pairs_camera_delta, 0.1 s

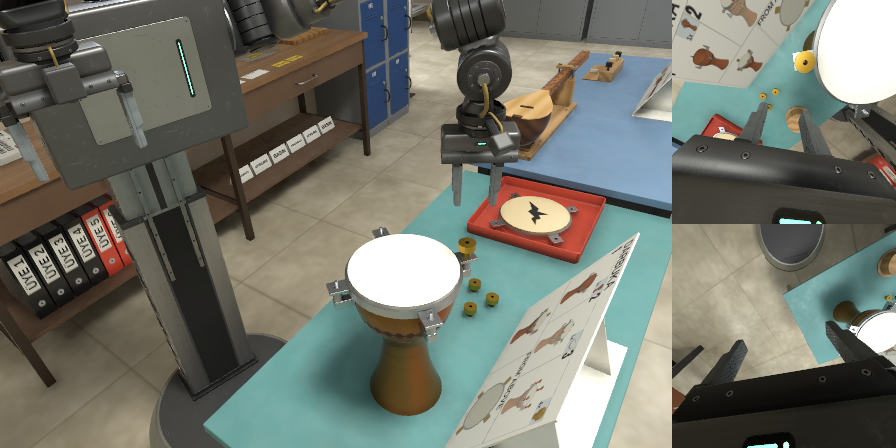R -306 -89 595, 10 82 57, 79 -41 45, 110. L 226 -44 777, 10 82 56, -98 0 18, 44. Base. Camera 780, -10 -82 -57

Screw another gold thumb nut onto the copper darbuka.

R: position x=+0 y=+0 z=+0 | L: position x=+16 y=+7 z=+48 rotation rx=-2.0 ry=-19.4 rz=-13.0
